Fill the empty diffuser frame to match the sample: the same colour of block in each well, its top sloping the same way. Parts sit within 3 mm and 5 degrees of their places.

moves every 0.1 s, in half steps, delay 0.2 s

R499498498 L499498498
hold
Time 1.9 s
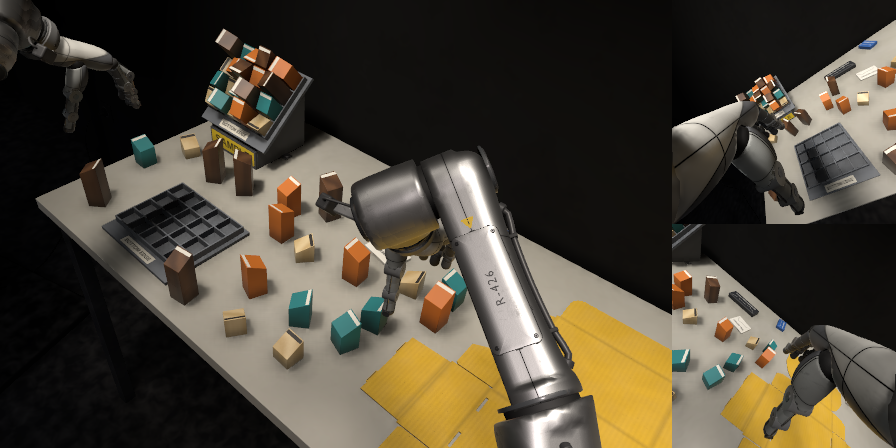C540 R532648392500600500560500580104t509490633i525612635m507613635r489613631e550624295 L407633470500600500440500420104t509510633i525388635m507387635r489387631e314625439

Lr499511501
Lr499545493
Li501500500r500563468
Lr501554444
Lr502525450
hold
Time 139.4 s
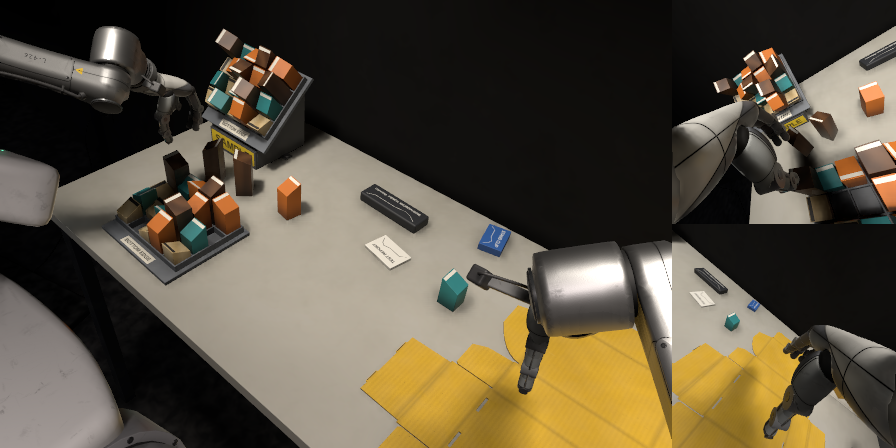C540 R564645359500600500560500580104t509490633i525612635m506613635r489613631e557610253 L421666508501600500449501414051t513483634i525416635m507415635r489456571e333590443

B459517500
B471512500
L504500499 B486506500
hold
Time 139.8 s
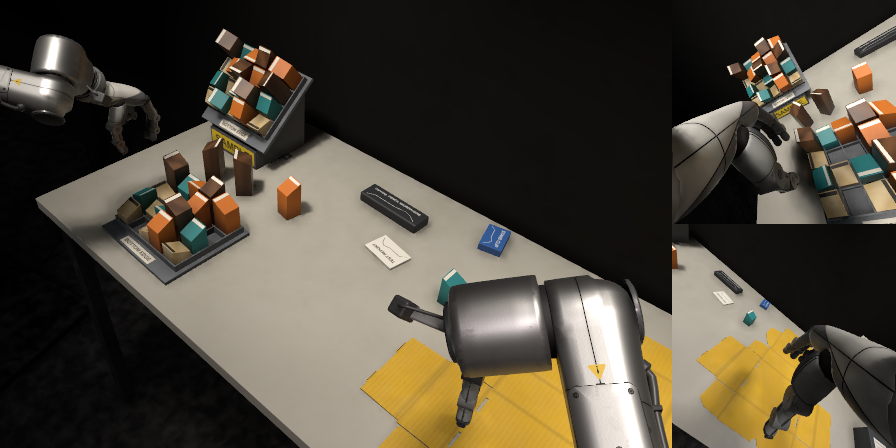C540 R547645350500600500560500580104t509490633i525612635m506613635r489613631e541611245 L404666499501600500449501414051t513483634i525416635m507415635r489456571e317591434

hold
hold
hold
hold
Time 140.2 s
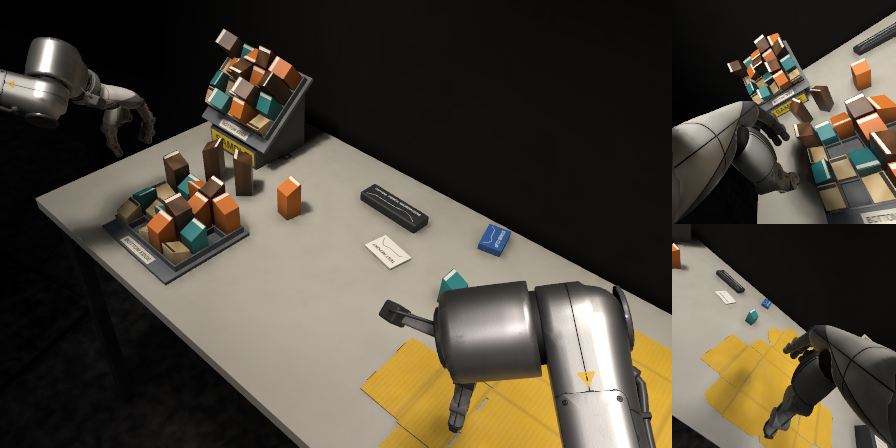C540 R548646350499600500560501580104t509490633i525612635m506613635r489613631e540611244 L405667499500600500449500414051t513483634i525416635m507415635r489456571e316591434

hold
hold
hold
hold
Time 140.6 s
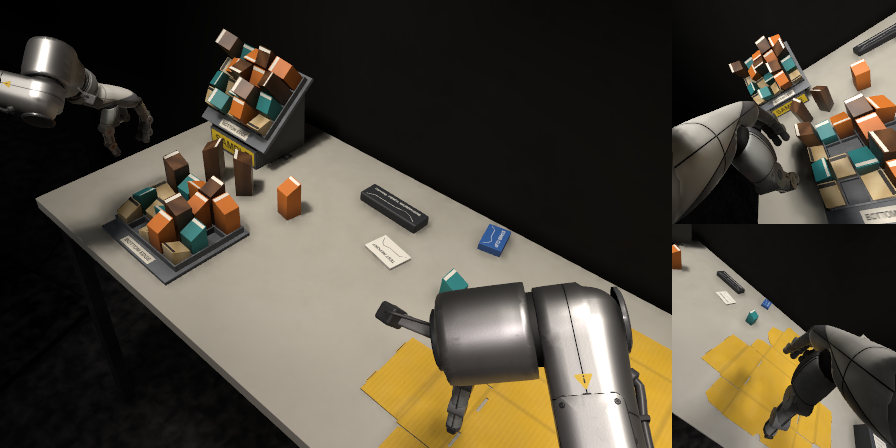C540 R547646350500600500560500580104t509490633i525612635m506613635r489613631e540611244 L404667499501600500449500414051t513483634i525416635m507415635r489456571e316591434

hold
L504484501500498500500
L520474508500494500500
L554478522500484500500
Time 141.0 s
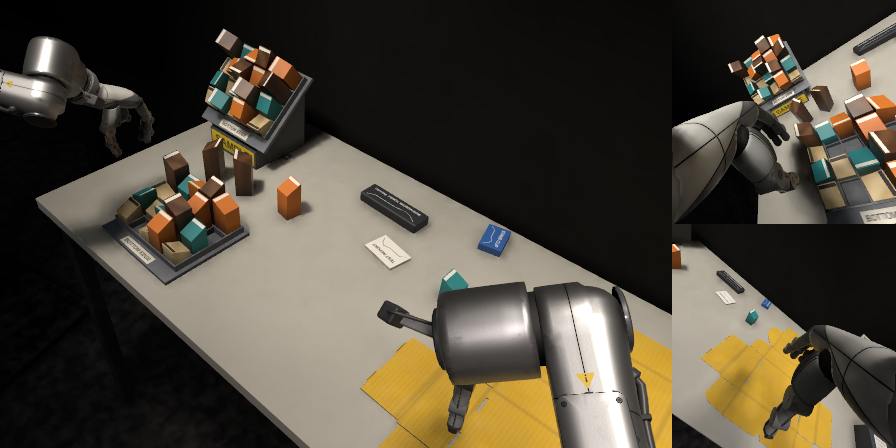C540 R547646350500600500560500580104t509490633i525612635m506613635r489613631e540611244 L405666499501600500449500414051t513483634i525416635m507415635r489456571e316590434

L586490534500474500500
L611504544501466502500e633500549
L623516550501460502500e658510547
L628526551503460501500e670524538
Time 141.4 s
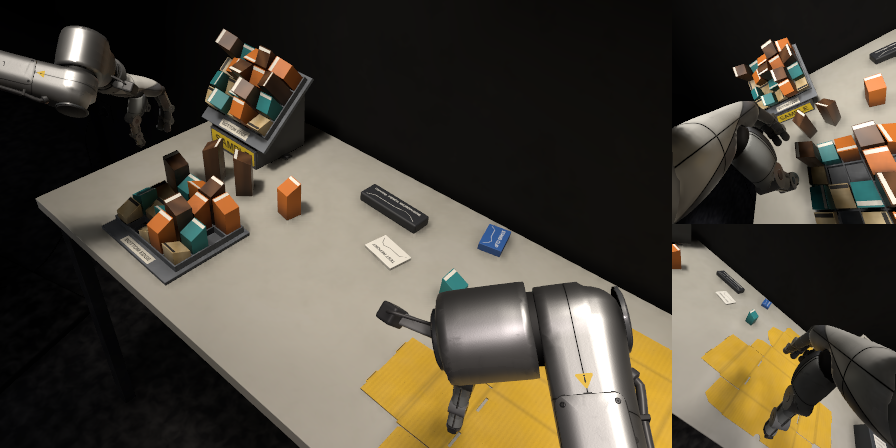C540 R547646350500600500560500580104t509490633i525612635m506613635r489613631e540611244 L421664506500600499465499406051t513483634i525416635m507415635r489456571e335589441

L625538548504462501500e672542527
L613546545504464501500e665554513
L596552539504470499500e651562503
L562548525504480499500
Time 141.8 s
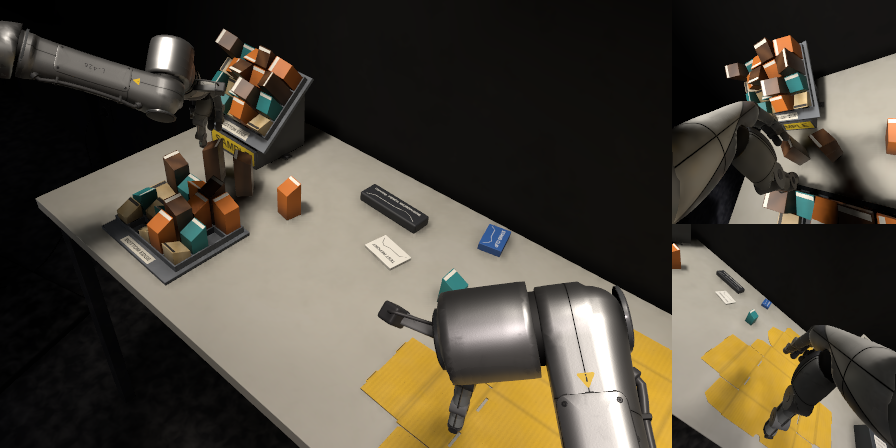C540 R548646350500600500560500580104t509490633i525612635m506613635r489613631e540610244 L447671517500600499492499400051t513483634i525416635m507415635r489456571e370596447

L529536511504488499500
L508518504
hold
L496500499
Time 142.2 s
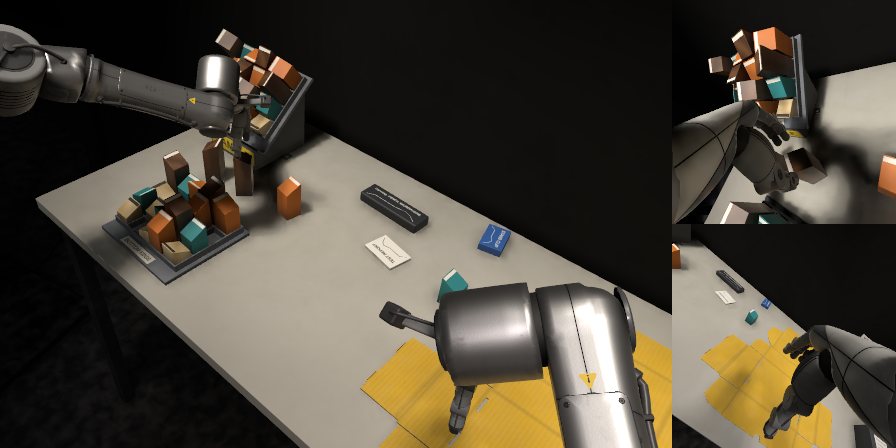C540 R548646350500600500560500580104t509490633i525612635m506613635r489613631e540610243 L457679520500600500502500400051t513483634i525416635m507415635r489456571e383604446

hold
L498504501t500498500i500502500m500502500
L496522501t501495500i500505500m500505500
L496540501500502500500
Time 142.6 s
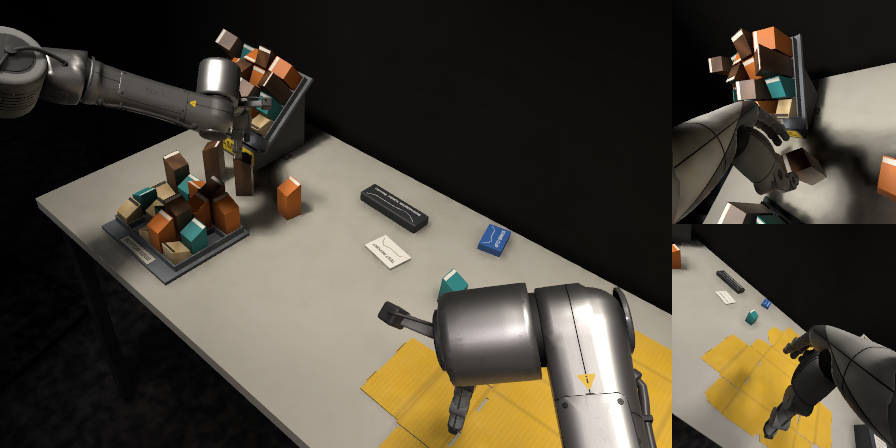C540 R548646349500600500560500580104t509490633i525612635m506613635r489613631e540610243 L457680520500600500502500400051t513483634i525416635m507415635r489456571e384604446

L496544499t501496500i500505500m500505500
L497534499t501497500i500505500m500505500
L497518499t501497500i500505500m500505500
Lt501497500i500505500m500505500
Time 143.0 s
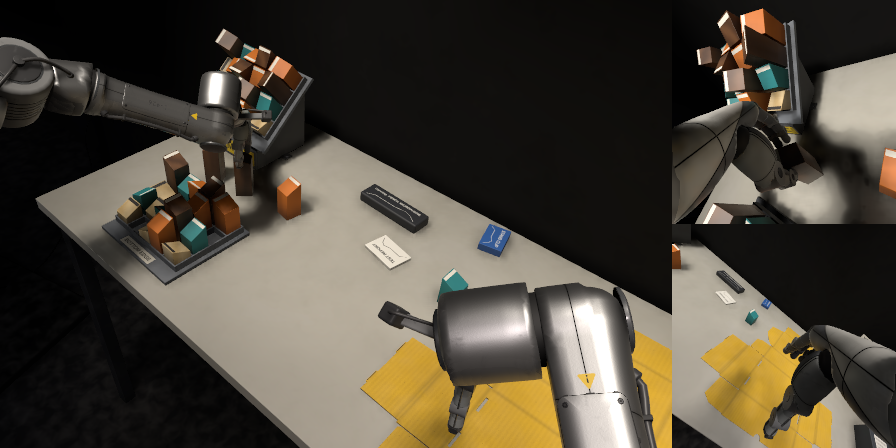C540 R548646350500600500560500580104t509490633i525612635m506613635r489613631e540610244 L456688521500600500501500400039t514478634i525422635m507422635r489456571e384609447

Lt500501500i500505500m500505500
Li501500500m500502500
L497500499t501487498i500505499m499505498r500500499
L497496499t503472493i499511497m499510496r500500497
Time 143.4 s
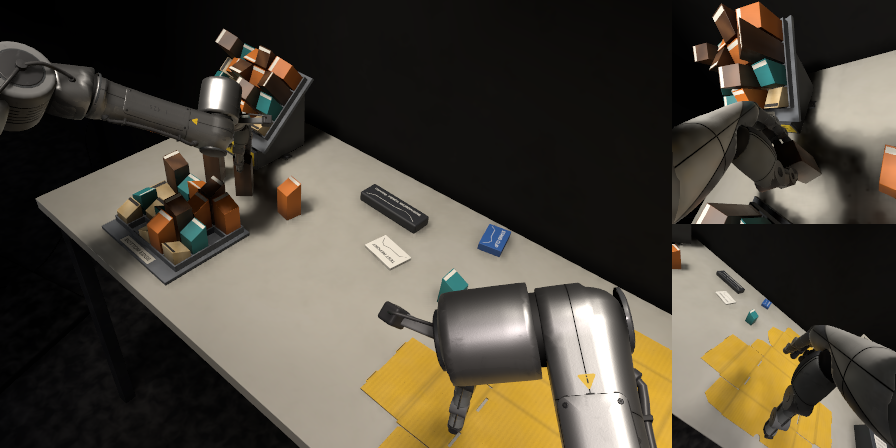C540 R548646350500600500560500580104t509490633i525612635m506613635r489613631e540610243 L456689521500600500501500400036t514479634i526426636m507427636r489456571e384610447

L497482497t504463488i498517495m499515494
L494462494500496500500t503465488r500500497
L486430484500490500500t503465488i497519494m499517493r500500497e494454494
L473404471500480500500t503465488r500500497e484434491
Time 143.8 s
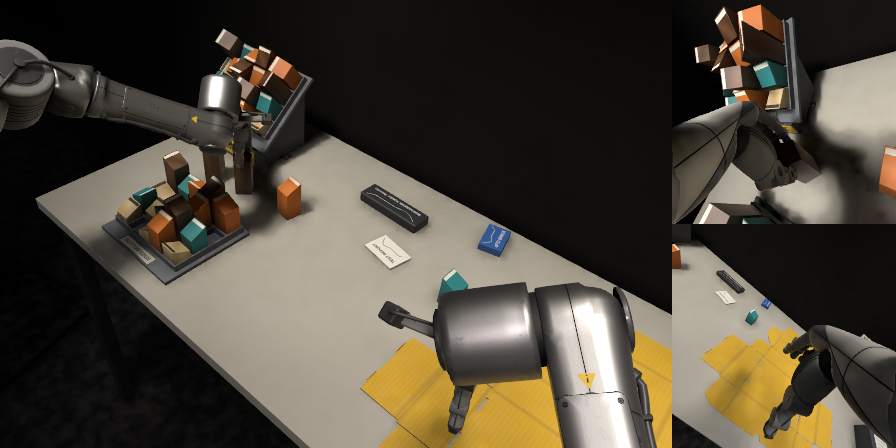C540 R548646350500600500560500580104t509490633i525612635m506613635r489613631e540610244 L456685520500600500502500400032t514475634i526426635m507426635r489456568e383608447

L455392450500466500500t503465488r500500497e473422488
L442396431498452501500t503465488m500517493r500499497e469422483
L429410417498440501500t503465488r500499497e468428481
L422432409497434503500t503465488r500499497e473440482
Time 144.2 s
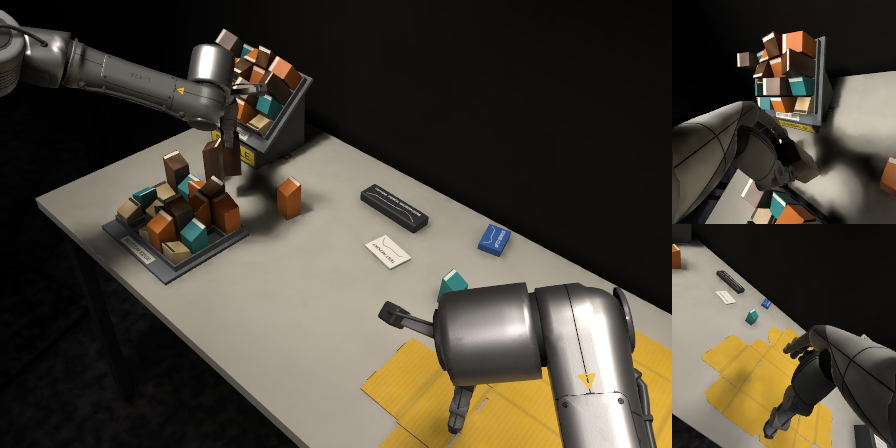C540 R547646349500600500560500580104t509490633i525612635m506613635r489613631e540610243 L448665511501600501525501403032t514475634i525427635m506427635r489456564e376591444

L422458410497436503500t503465488e478454484
L431482418497442503500t503465488r500499498e483470489
L451506445497460503500t503465488e497492497
L473520471497476503500t503465488r500499499e504504501
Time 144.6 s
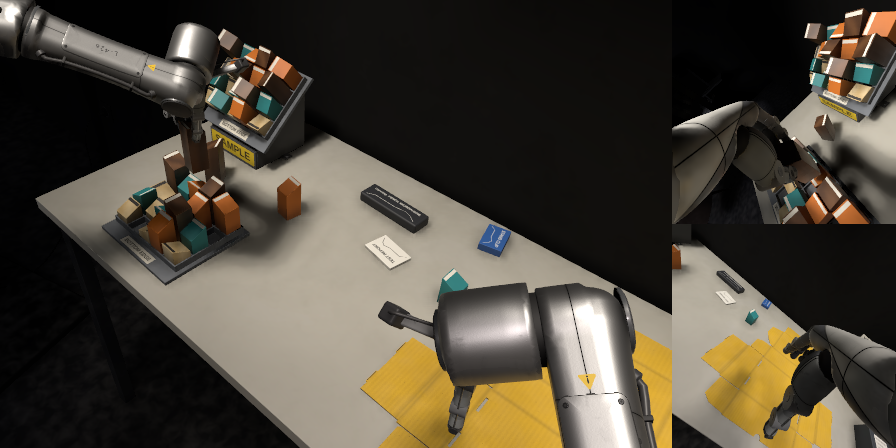C540 R547646349500600500560500580104t509490633i525612635m506613635r489613631e540610244 L433655492501600501565501424032t514475634i525427635m507427635r489455561e368580441

L488518489t503465488
L494506496t503465488
Lt502465488
Lt502465488
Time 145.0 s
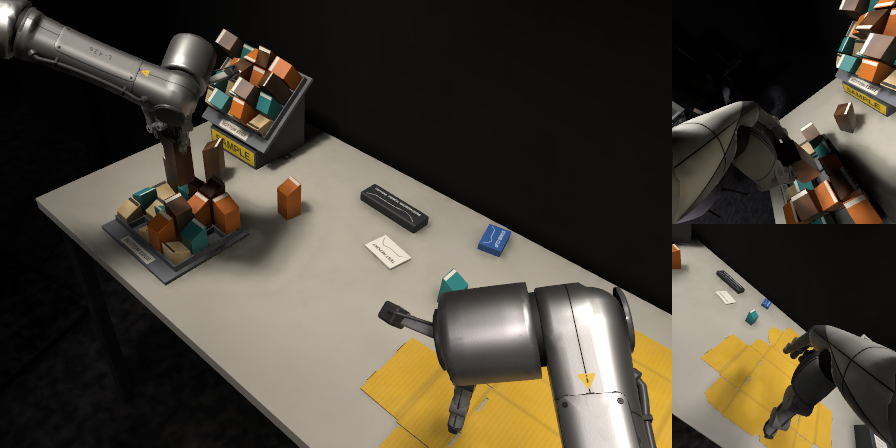C540 R548646350500600500560500580104t509490633i525612635m506613635r489613631e540611244 L430659489499600500573501431032t514475634i525427635m507427635r489454560e368580441

Lt502465488
Lt502465488
Lt502465488
L496500499t502465488
Lt502465488
